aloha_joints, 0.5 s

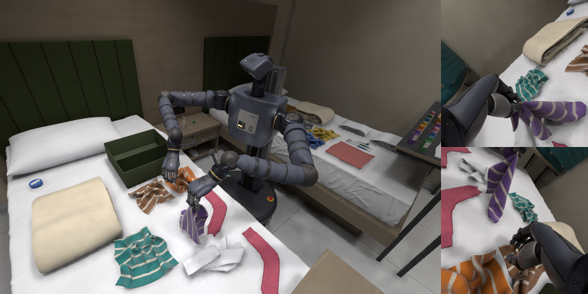R joints 90 51 -104 111 61 -46 41, 536 -145 692, 0 0 -100, 85 53 0, 20, tips 15 29 124, 21 64 125, 4 65 125, -13 65 122, -28 67 110. L joints 78 36 -71 92 56 -62 33, 658 102 802, 16 -6 -98, -90 41 -17, 0, tips 14 -37 125, 22 -50 126, 3 -48 126, -12 -47 121, -28 -49 109. Torso joints 465. Base. Camera 1055 478 1437, -68 -47 -56, -60 79 7
[1.359, 0.628, -1.233, 1.613, 0.980, -1.078, 0.573, 0.00, 0.014, -0.037, 0.125, 0.022, -0.050, 0.126, 0.003, -0.048, 0.126, -0.012, -0.047, 0.121, -0.028, -0.049, 0.109, 1.573, 0.884, -1.823, 1.943, 1.064, -0.801, 0.719, 0.21, 0.015, 0.029, 0.124, 0.021, 0.064, 0.125, 0.004, 0.065, 0.125, -0.013, 0.065, 0.122, -0.028, 0.067, 0.110, 0.465, 0.000, 0.000, 0.000]

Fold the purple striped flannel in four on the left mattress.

[1.359, 0.628, -1.233, 1.613, 0.980, -1.078, 0.573, 0.00, 0.021, -0.082, 0.100, 0.019, -0.025, 0.113, 0.005, -0.035, 0.119, -0.012, -0.047, 0.121, -0.028, -0.049, 0.109, 1.528, 0.786, -1.803, 1.893, 0.980, -0.838, 0.842, 0.22, 0.015, 0.029, 0.124, 0.021, 0.064, 0.126, 0.004, 0.065, 0.126, -0.013, 0.065, 0.122, -0.028, 0.067, 0.110, 0.465, 0.000, 0.000, 0.000]
